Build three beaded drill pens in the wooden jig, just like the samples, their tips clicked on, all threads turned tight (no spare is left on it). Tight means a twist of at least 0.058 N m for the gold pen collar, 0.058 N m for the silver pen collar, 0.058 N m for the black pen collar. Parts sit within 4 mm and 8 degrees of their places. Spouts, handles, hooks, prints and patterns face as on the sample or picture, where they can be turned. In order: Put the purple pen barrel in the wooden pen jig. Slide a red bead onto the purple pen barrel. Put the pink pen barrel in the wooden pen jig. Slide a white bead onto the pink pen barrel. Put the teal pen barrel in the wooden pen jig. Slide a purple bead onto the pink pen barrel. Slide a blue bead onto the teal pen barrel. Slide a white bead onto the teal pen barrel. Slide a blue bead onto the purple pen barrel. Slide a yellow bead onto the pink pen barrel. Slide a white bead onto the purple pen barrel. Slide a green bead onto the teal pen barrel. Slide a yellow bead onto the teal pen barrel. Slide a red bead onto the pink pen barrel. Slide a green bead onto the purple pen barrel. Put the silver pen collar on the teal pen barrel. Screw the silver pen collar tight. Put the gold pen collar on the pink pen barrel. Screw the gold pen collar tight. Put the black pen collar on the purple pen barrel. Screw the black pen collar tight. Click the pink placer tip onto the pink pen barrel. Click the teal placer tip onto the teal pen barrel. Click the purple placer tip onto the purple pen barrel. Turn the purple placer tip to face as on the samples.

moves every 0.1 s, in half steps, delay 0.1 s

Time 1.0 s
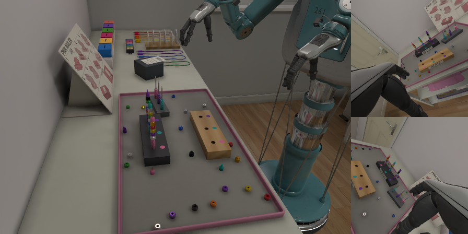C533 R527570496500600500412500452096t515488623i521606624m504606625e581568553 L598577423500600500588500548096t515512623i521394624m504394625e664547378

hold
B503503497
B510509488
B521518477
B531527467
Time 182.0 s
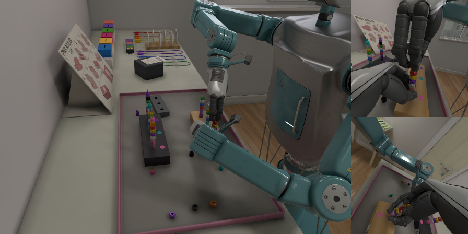C533 R535601410500600500473500404005t515537624i523557625m507558624e532547506 L536621410557567548564500423008t515465624i524443625m506440625e587610342

Ri498490496
hold
hold
R500494502t500514495i499492497m500492496
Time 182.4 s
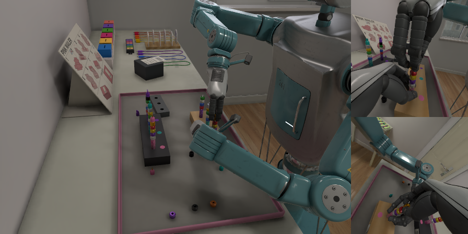C533 R535601410500600500473500404005t515538624i523557625m505557624e532547506 L536621410557567548564500423008t515465624i524443625m506440625e587610342

R500490502
R501488504
R503490509
R503494509
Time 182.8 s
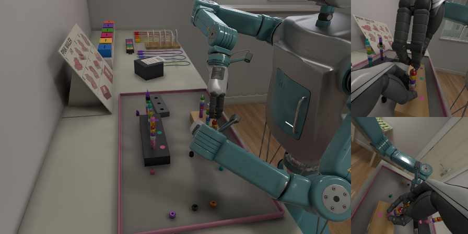C533 R536599411500600500473500404005t515537624i524557625m506557624e532546507 L536621410557567548564500423008t515465624i524443625m506440625e587610342

hold
R502500500
hold
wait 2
R498502500
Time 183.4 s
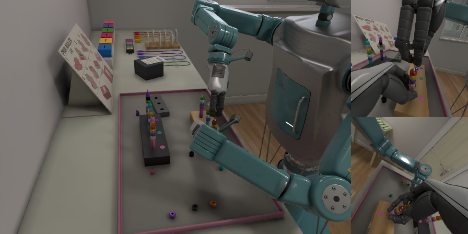C533 R536598411500600500473500404005t515537624i524557625m506557624e532546507 L536621410557567548564500423008t515465624i524443625m506440625e587610342

R497504495
R497508493
R499510496
R498510498
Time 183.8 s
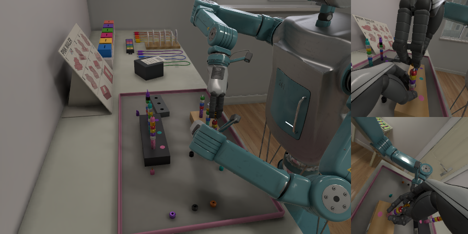C533 R535600411500600500474500404005t515537624i524557625m506557624e532547507 L536621410557567548564500423008t515465624i524443625m506440625e587610342

R500508500
R500508500
R500506500
R500506500
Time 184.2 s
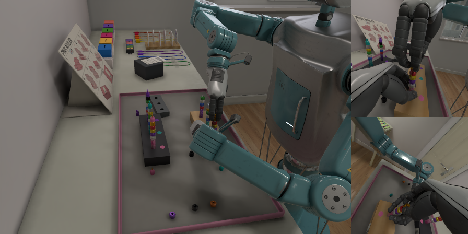C533 R535601410500600500473500404005t515537624i524557625m506557624e532548506 L536621410557567548564500423008t515465624i524443625m506440625e587610342

Ri498492497
Rt500514495m500493497
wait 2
R506500503t500513495i498493497 L502500500t500495499i499502499
R511502506500506500500t500511496m500494497 L504500503t500491497i499504498m500505498
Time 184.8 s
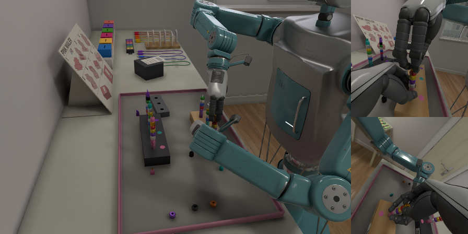C533 R536602410500600500473500404005t515537624i524557625m506557624e532548506 L536621410557567548564500423008t515464624i524443625m506440625e587610342

R511502506502540500500i499494498e498508487 Lt501490497m500506498
R504502503502578500500t500510497m500495498
R502502498500600500500t500512496m500494498 L500500498
R500500498500608500500t500513496i498494498
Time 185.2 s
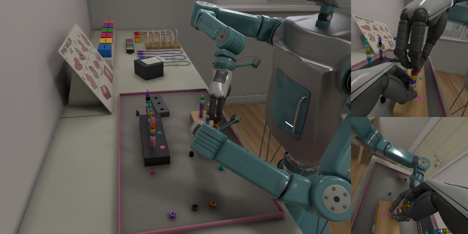C533 R537602411501600500441500420005t515536624i524556625m506558624e532548500 L537621411557567548564500423007t515464624i523444624m506441625e587610342

R500500500500612500500t500514495i498493498m500493497e517478403
R500502500502614500500
R500502500502612500500e530490396
R502502500502612500500t500511496i499494497m500494497e535492403 Lt500490497i499505499
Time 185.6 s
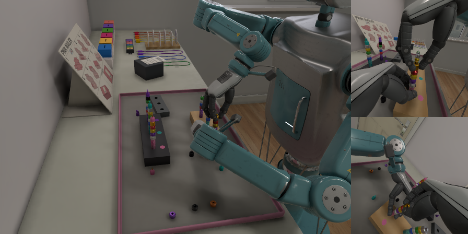C533 R537602411501600499403501477005t515537624i523556625m506558625e535545486 L537621411557567548564500423007t515463624i524443625m506440625e587610342

R502502500502612500500t500505499i500498499m500497499 Lt500491497
R502500500502608500500t500499500i500501500m500501500 Lt500490496i499506498m500507497
R500500498502566500500i500501500 Lt501488496m500508497
R500502498502510502500t500499500i499502500m500502500 Lt501487496
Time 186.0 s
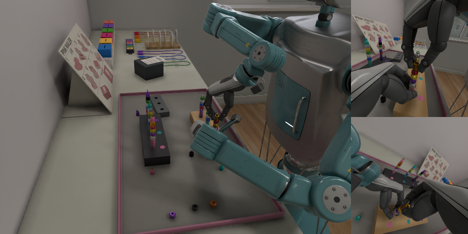C533 R537602411501600500419501559008t515535624i524557625m506559625e542547466 L537621411557567548564500423006t515463624i524444625m507440625e587610342

R498502498500454502500t500498500i499503500m500502500
R498500500500414500500t500496500i500505500m500505500e476478559 Lt500491497i499504498m499506497
R500500500500394500500t500494500i500508500m500507500 Lt500492498m499506498
R500498500500390500500i501506500m500505500e470482588 Lt500492497i499503499
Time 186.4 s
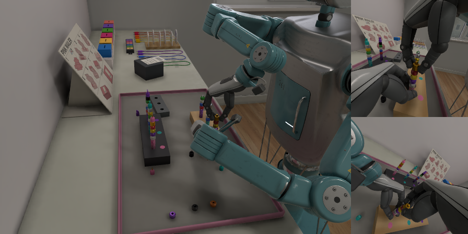C533 R537602411500600500406500534013t515533624i523561625m506561625e540545471 L537621410557567548564500423006t515463624i524444625m507441625e587610342

R500500500500390500500i500503500
R500500500498390498500
R502500500498390498500e479518600
R500498500498392500500
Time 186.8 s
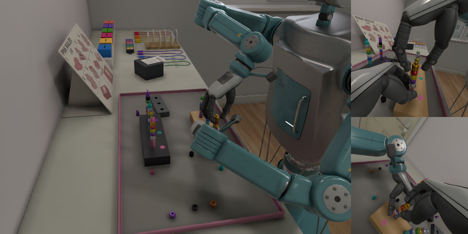C533 R537602411501600500415501448023t515529624i523566625m506566625e533545495 L537621410557567548564501423007t515464624i523444625m506441625e587610342

R500500500500396500500
R498500500500402498500e497514552
R498498500498408498500
R498498500498412500500
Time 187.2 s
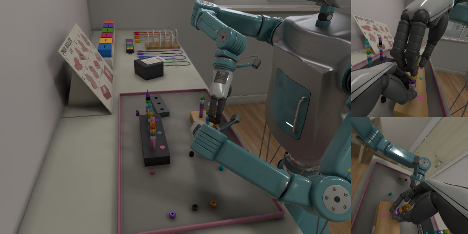C533 R537602411500600501472501404023t515528624i523566625m506566625e532549506 L537621410557567548564500423007t515464624i523444625m506441625e587610342

R498500500498412500500t500502500i500499500m500499500e493556495
R498500500500404500500t500505500i500493500m500493500e493580468
R500502500500398500500i500491500m500491500
R502504500498428500500t500504500i500496500m500496500
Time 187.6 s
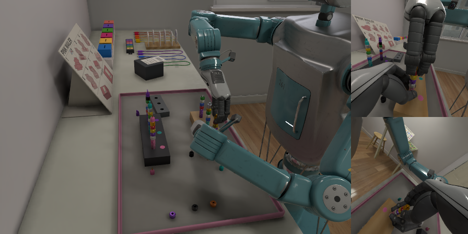C533 R537602411500600500528500404019t515530624i523564625m506564625e531559504 L537621410557567548564500423007t515464624i523444625m506441625e587610342

R502504498498474502500t500504500i500496500m500497500
R500504500502532502500t500501500i500499500m500499500
R498504502502576502500t501507498i500497499m500497499
R500502502500596500500t501512496i499495498m500494497
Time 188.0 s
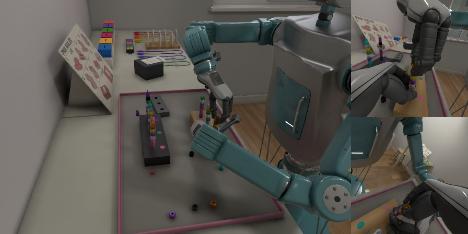C533 R537603411500600500548500412010t515534625i523558625m506559625e531563500 L537621410557567548564501423007t515464624i523444625m506441625e587610342

R502500500500594500500t501513495i499494498m500493497
R502500498500592500500t501513496i499494498m500492497
R500500498498596500500e502470486
R500500500498600500500t501512496
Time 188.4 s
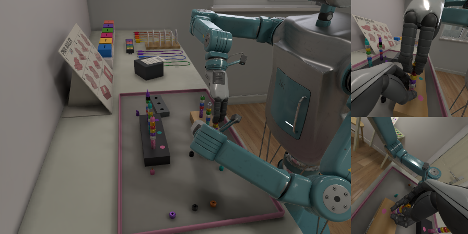C533 R537603411500600501475501403006t515536624i524556625m507559625e531553506 L537621410557567548564501423007t515464624i523444625m506441625e587610342

R500500500500606500500
R500500498500612500500
R500500498500614500500e515482403
R500500500500614500500 Lt501491497m500507497
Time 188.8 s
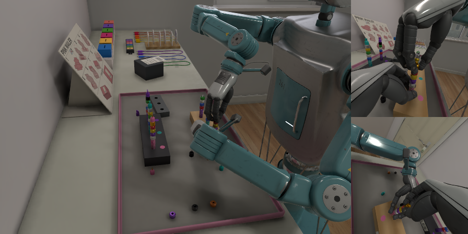C533 R537603411500600500421500439006t516536624i524556625m507559625e532550495 L537621411557567548564500423007t515464624i523444625m506441625e587610342

R500500500500616500500e528494399 Lt501489497i499504499
R500500498500616500500e538482401 Lt501488496i499505498m500508496
R500500498502614500500e540488412 Lt501487496i499506498
R502500500502608500500e537500425
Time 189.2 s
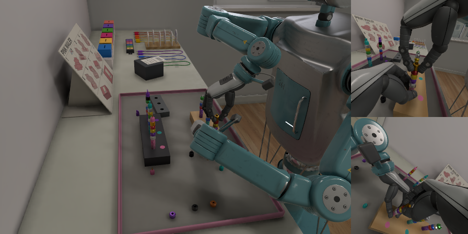C533 R537603411500600500404500527006t516536624i524556625m507558625e540547470 L537621411557567548564500423006t515464624i523444625m507441625e587610342

R502500500500572500500
R500498500500530502500
Rt500512496m499491496
R500500500 Lt501490496i499504498m499507497
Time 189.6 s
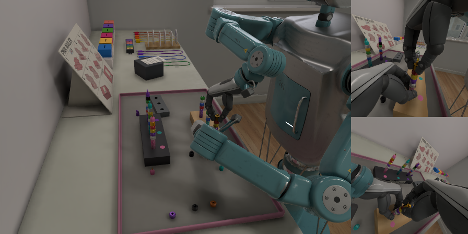C533 R537603411500600500424500565006t516536624i524556625m507558625e543548464 L537621411557567548564500423006t516463624i524444625m507441625e587610342

Lt500492498i499503499m499506498
R500500500500494500500t500507498i499497499m500495498 Lt500491497
R500500500500484500500t500501500i500499500m501500500 Lt501489496i499505498m500507497
R500500500500462500500t500499500i500501500m500501500
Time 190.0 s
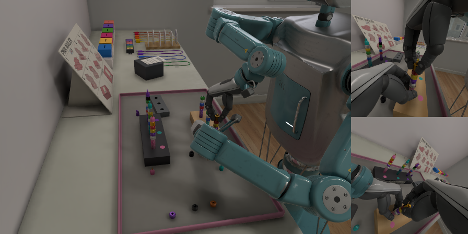C533 R537603411500600500422500563007t516535624i524556625m506558625e542548465 L537621411557567548564501423007t516464624i523444625m506441625e587610342

R500500500500428498500t500499500i500502500m500502500e479478549
R500500500500400498500t500498500i500502500m500502500 Lt500491498i499504499
R500500502500390500500t500498500i500503500m500503500 Lt500492498i499503499m499506498
R500500500498390500500t499494500i500507500m500505500e469492594
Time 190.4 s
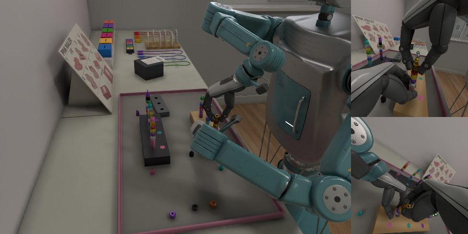C533 R537603411500600501401500512012t516533624i524559625m507561625e537544478 L537621410557567548564501423007t516464624i523444625m507441625e587610342

R500500500498390500500i500506500
R500500500500390500500
R500500502500390498500e484518595
R500500500498394498500
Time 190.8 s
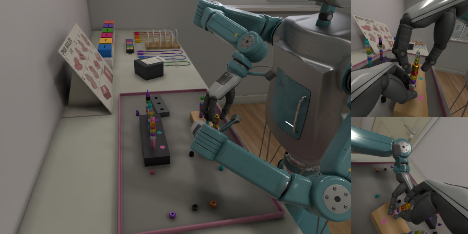C533 R537603411500600501416500446022t515528624i524565625m507565625e533545493 L537621410557567548564501423007t515464624i523444625m506441625e587610342

R500500500498400498500e495516562
R498500500498406500500
R498498500498410500500
R498500500498412500500
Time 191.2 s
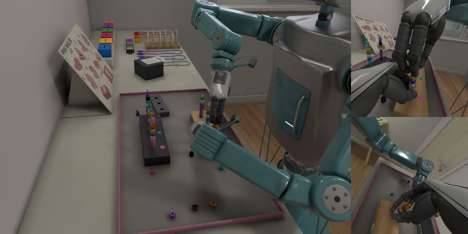C533 R537603411500600500481500402023t515528624i524565625m507565625e532551507 L537621410557567548564501423007t515464624i523444625m506441625e587610342

R498500498500408500500t500505500i500496500m500495500e494572479
R500500498500402500500
R502500500500416500500t500505500i500496500m500495500
R502500500500452500500t500504500i500496500m500495500
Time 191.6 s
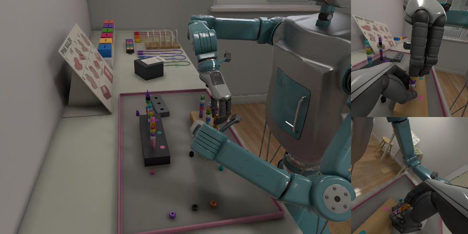C533 R537603411500600500538500408016t515531624i524562625m507562625e531561502 L537621410557567548564500423007t515464624i523444625m506441625e587610342

R500500500500502500500t500504500i500496500
R498502500500556502500t500501499i499500500m500499499
R498502502502590502500t500507498i499499499m499497498
R502500502500596500500t501512496i499496499m499494497
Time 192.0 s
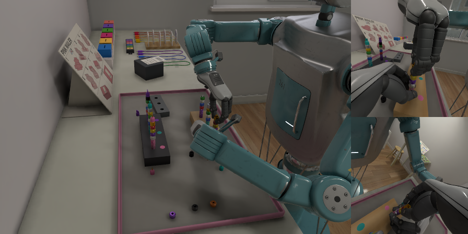C533 R537603411500600500533500406010t515534624i523559625m507559625e531559504 L537621410557567548564501423006t515464624i523444625m506441625e587610342

R502500500498594500500t501514495i499495498m499493497
R502500500498594500500i500495498m500491496e503470496 Lt500490497i500503499m500506497
R500498498500596500500 Lm500507497
R500498498500602500500 Lt500489496i500504499
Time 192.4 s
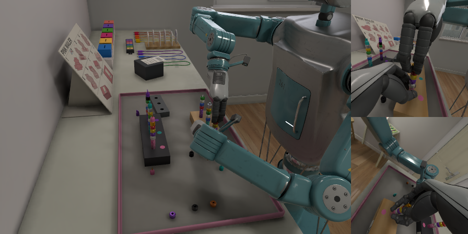C533 R537603411500600500475500403006t516537623i523557624m506559625e531553506 L537621410557567548564500423006t515464624i523444625m506441625e587610342

R498498498500610500500t499511496i499497499
R500498498498614500500
R500500498500614500500e517486401
R500500500500616500500
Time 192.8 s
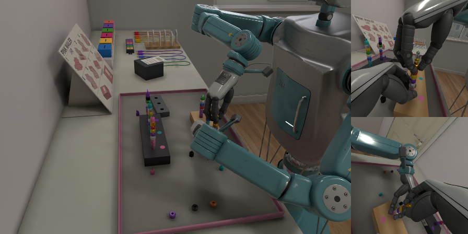C533 R537603411501600500410500457006t516537623i523556624m507559625e533549488 L537621411557567548564500423006t515464624i524444625m506441625e587610342

R500500500502616500500e532494400
R500498500502614500500t499506498i500498499m499495498e538486407
R502498500502614500500t500501500i500499500m500499500e544484412
R502500500500574500500t500499500i500501500m500501500e531478449
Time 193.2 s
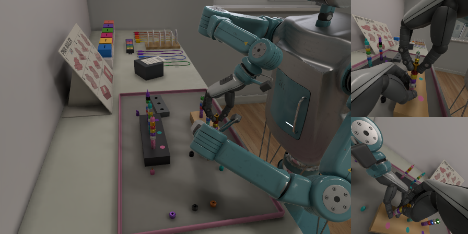C533 R537603411500600500407500537006t516536623i523556624m506559625e541547469 L537621411557567548564500423006t515464624i524444625m506441625e587610342

R500500500500488500500t500499500i500502500m500502500
R500500502500416500500t500498500i500503500m500502500
R500500502500388500500t500498500i500503500m500502500
R500500500500386500500t500496500i500504500m500503500
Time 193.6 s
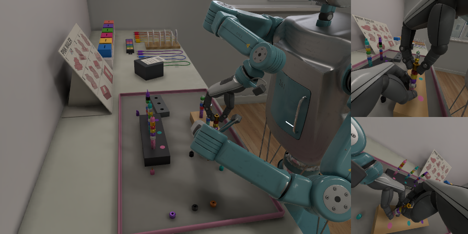C533 R537603411500600500405500531011t516534624i524559624m507561626e540544472 L537621410557567548564500423006t515464624i524444625m506441625e587610342

R500500498500386500500t500498500i500502500
R502500500498386498500t500497501i500503501m500503500
R502500502498386498500t499497501i500503501e480520602
R500500502498390500500
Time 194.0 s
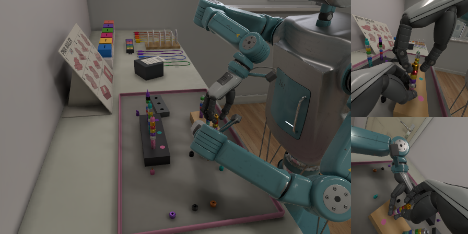C533 R537603411500600501413501451017t516531624i524562624m507564626e534545491 L537621410557567548564500423006t515464624i524444625m506441625e587610342

R498500500500396500500t499498500
R498500500500404498500i500501501
R498498498498408498500
R498500500498410500500i500501500
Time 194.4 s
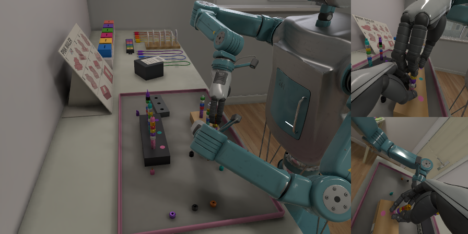C533 R537603411500600501478501402022t515528624i524565626m507566626e531551507 L537621410557567548564500423006t515464624i524444625m506441625e587610342

R498500500498410500500t500505500i500494500m500494500e495558485
R500500500500404500500e497568461
R502500500500410500500t500505500i500494500m500494500
R502500500500444500500t500505500i500496500m500496500
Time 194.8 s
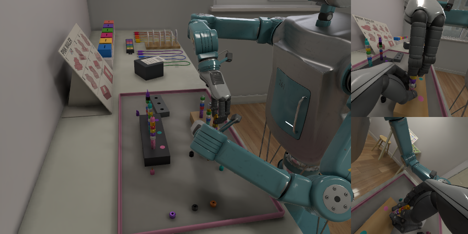C533 R537603411501600500542500409014t515532625i524560626m507560626e531563500 L537621410557567548564500423006t515464624i524445625m506441625e587610342

R500500500500492502500t500501499i500498499m500499499
R498502500500546502500t500506498i500496498m500497498
R500502500500584502500t501512496i499494498m499494497e499460551
R502500500500596500500t501514495i499494498m499492497
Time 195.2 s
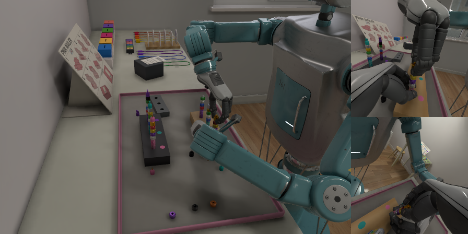C533 R537603411500600500544500410009t516533624i524557625m507559625e531563501 L537621410557567548564500423006t515464624i524445625m506441625e587610342

R502498500500594500500 Lt501487496i499504498
R500498500500594498500t500512496m500491496e502468500 Lm500508497
R500498500498596500500
R500498500498600500500i499496499 Lt500490497i499503499m500506498
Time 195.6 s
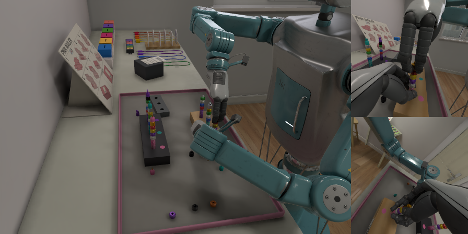C533 R537603411500600501470501405005t516536623i523554624m507559625e531552505 L537621410557567548564500423006t516464624i524445624m507441625e587610342

R500498498500608500500 Lt500492497m499505498
R500500498500614500500 Li499503499
R500500498500614500500e517482401
R500500500500614500500
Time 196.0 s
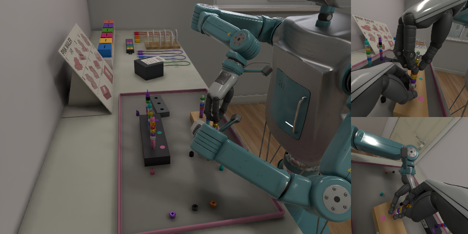C533 R537603411501600500417501444005t516536623i523553624m507559625e532549494 L537621410557567548564500423006t516464624i524444625m506441625e587610342

R500500500502616500500
R500500500502616500500e537492403
R502500500502616500500e541488414
R502498500502600500500e536496431 Lt500491498
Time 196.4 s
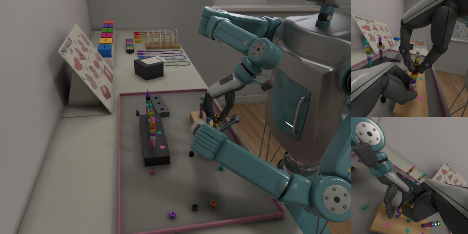C533 R537603411500600500406500533005t516536623i523553624m507559625e540547469 L537621411557567548564500423006t516464624i524444625m506441625e587610342

R502498500500558500500 Lt500489497i499504498m500506497
R500500500500520500500 Lt500487496i499505498m500507497
Lt500486495
R502500500500500500500t499507498i500499499m499493497
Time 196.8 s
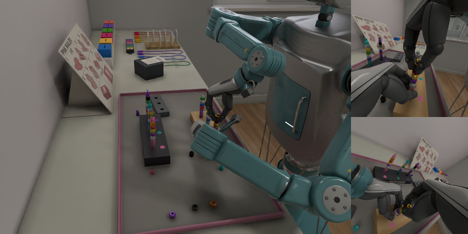C533 R537603411500600500424500565005t516536623i523553624m507559625e543548465 L537621411557567548564500423006t516464624i524444624m506442624e587610342

hold
Rt499507498 Lt500488496
R500500498500492500500t500503499i500499500m500497499 Lt500495498i499502499m500503499
R501500496500480500500t501500500i500500501m501500500 Lt500501500i500499500m500499500
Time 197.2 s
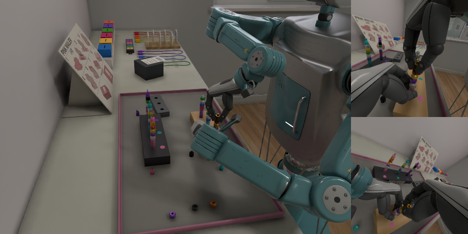C533 R537603411500600500424500565006t515536624i523554624m507559625e543548465 L537621411557567548564500423006t516464624i524444625m506441624e587610342

R501498496500450500500t500499500i500501500m500501500
R500498498500416500500t500499500i500502500m500502500e476478555 Lt500501500i500498500m500498500
R500500500500396500500t500498500i500502500m500502500 L498498498t500502500i500498500m500498500
R500500502500392500500t500496500i500504500m500504500e468484588 L499500496t500503500i500496500m500496500
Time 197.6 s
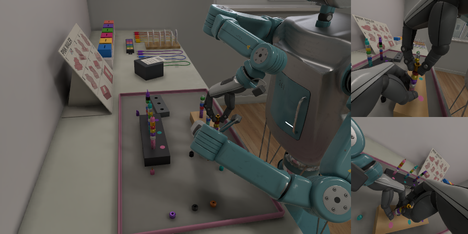C533 R537603410500600500403500526010t516534624i524556625m507561626e539545474 L537621410557567548564500423010t516466624i524442625m506440624e587610342

R500500500500392500500t499494500i500509500m500505499 L499500496t499506500i500493501m500494501
R500500500500390498500t499496500 L500500498t499500500i500498501m500500501
R500500500500390498500i500506501m500501500e479512598 Lt499495500i500503500m500504500
R500500502498390498500 Li500505500m500505500
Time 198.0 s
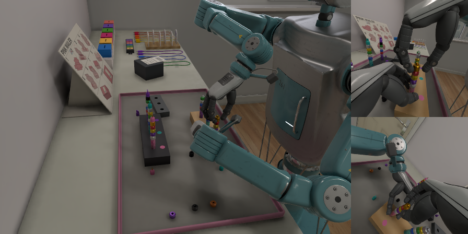C533 R537603410500600501409500458021t515529624i524563625m507566625e534545489 L537621410557567548564501423019t515470624i524437625m506435625e587610342

R500500502498396500500 Lt500495500i500505500m500505500
R498500500498404500500e496512556 Lt500495500i500505500m500502500
R498500498500408498500 Lt500501500i500506500m500499500
R498500498500410498500 Lt501495498i499502499m500503499
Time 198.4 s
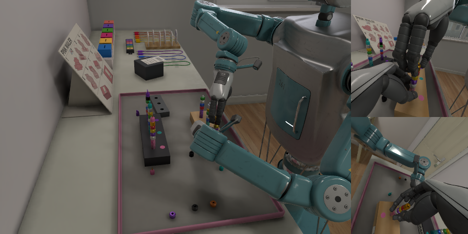C533 R537603411500600500462500407022t515528624i524566625m507566625e532548504 L536621410557567548564500423009t515465625i524443626m507440626e587610342

R498500500498412500500i500498500m499498500 Lt501489496i499504498m500506498
R498500500498406500500t500504501i500495500m499495500e492582474 Lt502486496
R500500500500400500500i500495500m500495500 Lt501488496i499505498
R502502500500424500500t500504500i500494500m500495500
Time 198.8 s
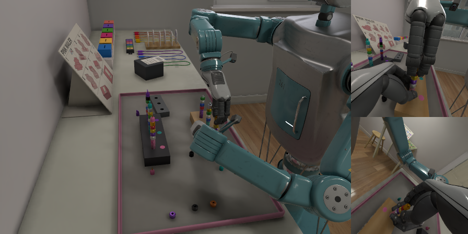C533 R537603410501600500535500406017t515530624i524562626m506562625e531562501 L537621410557567548564500423007t515464624i524443626m507441625e587610342

R502502500t500506500i500495500m500495500 Lm499506497
R500504500500522502500t500504499i500498499m500499499
R498502500502570500500t501509497i499497498m500497498 Lt501488496
R500500502500592500500t501513495i499495498m500494497
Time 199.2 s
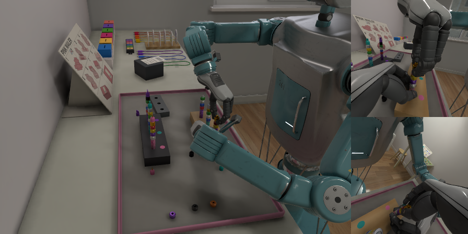C533 R537603410500600500550500413009t515534625i524557625m506559626e531563500 L537621410557567548564500423007t515464624i524444625m506441625e587610342

R502500500500594500500t501513495i499495498m499492496
R502500500500594500500m499491496e503466509 Lt501487496i498506498m500507497
R500500500500596500500
R500498498498598500500
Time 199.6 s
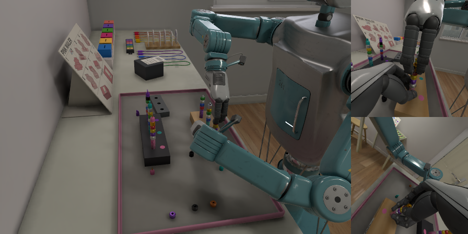C533 R537603411500600501478501403005t516537623i523554624m506559625e531554505 L537621410557567548564500423007t515464624i524443625m507441625e587610342

R500500498498604500500t500511497 Lt501487495
R500500498500610500500 Lt501486495i499507497
R498498500500614500500e514480407 Lm499508497
R498498500500616500500 Li499508497
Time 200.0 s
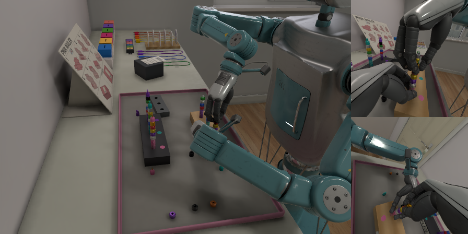C533 R537603410501600500423501436005t516537623i523554624m506559625e532551496 L537621410557567548564500423006t515463624i524443625m507440625e587610342

R500500500500616500500e528492399
R502500498502614500500t499510496e535488403
R502500500502614500500t500505499i500499500m500496499e540486410
R500500500502612502500t500499500i500501500m500501500e542486422
